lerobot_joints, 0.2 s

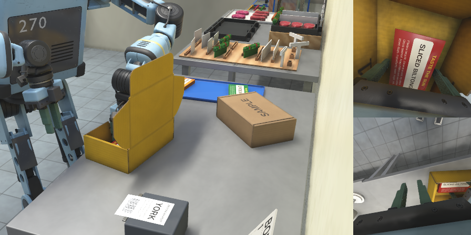R joints 92 48 -100 130 -121 78 -115, 365 -173 131, 20 4 -98, -37 93 -4, 26. L joints 87 15 -107 87 -106 70 -2, 428 48 17, -1 2 -100, -98 -19 1, 109. Torso joints 489. Base. Camera 1294 -691 659, -60 67 -44, 73 68 2
{"right_j1.pos": 91.5, "right_j2.pos": 48.0, "right_j3.pos": -99.8, "right_j4.pos": 130.1, "right_j5.pos": -120.9, "right_j6.pos": 77.7, "right_j7.pos": -115.4, "right_grip.pos": 24, "left_j1.pos": 87.1, "left_j2.pos": 15.4, "left_j3.pos": -106.8, "left_j4.pos": 86.8, "left_j5.pos": -106.3, "left_j6.pos": 69.8, "left_j7.pos": -1.8, "left_grip.pos": 99, "t1.pos": 489.3, "forward.pos": 0.0, "left.pos": 0.0, "turn_left.pos": 0.0}

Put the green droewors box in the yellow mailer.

{"right_j1.pos": 91.5, "right_j2.pos": 48.0, "right_j3.pos": -99.8, "right_j4.pos": 130.2, "right_j5.pos": -120.9, "right_j6.pos": 77.7, "right_j7.pos": -115.4, "right_grip.pos": 24, "left_j1.pos": 90.2, "left_j2.pos": 17.1, "left_j3.pos": -105.2, "left_j4.pos": 91.5, "left_j5.pos": -104.4, "left_j6.pos": 72.8, "left_j7.pos": -0.2, "left_grip.pos": 99, "t1.pos": 489.4, "forward.pos": 0.0, "left.pos": -0.1, "turn_left.pos": 0.0}
